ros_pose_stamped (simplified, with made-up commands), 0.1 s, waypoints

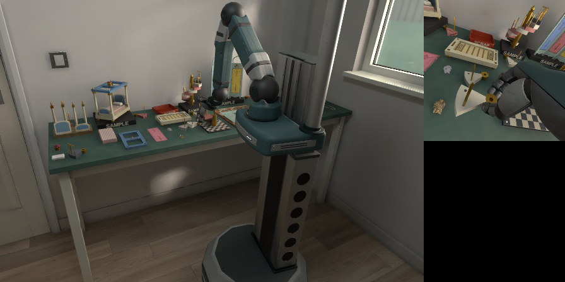R 216 -403 873, 35 -5 -93, -14 -99 0, 18, tips 16 29 124, 21 61 125, 4 62 126. Base. Camera 587 996 1479, -27 -85 -45, -96 29 3
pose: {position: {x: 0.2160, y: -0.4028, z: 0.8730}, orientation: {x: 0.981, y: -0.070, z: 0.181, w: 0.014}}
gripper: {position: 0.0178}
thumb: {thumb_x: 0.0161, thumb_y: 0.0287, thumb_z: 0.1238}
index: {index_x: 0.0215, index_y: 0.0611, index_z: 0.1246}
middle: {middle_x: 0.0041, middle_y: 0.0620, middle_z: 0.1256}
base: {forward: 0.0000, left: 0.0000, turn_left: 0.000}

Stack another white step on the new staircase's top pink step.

pose: {position: {x: 0.1923, y: -0.4452, z: 0.9755}, orientation: {x: 0.981, y: -0.074, z: 0.179, w: 0.015}}
gripper: {position: 0.0031}
thumb: {thumb_x: 0.0171, thumb_y: 0.0508, thumb_z: 0.1168}
index: {index_x: 0.0202, index_y: 0.0480, index_z: 0.1207}
middle: {middle_x: 0.0040, middle_y: 0.0520, middle_z: 0.1216}
base: {forward: 0.0001, left: 0.0000, turn_left: 0.001}
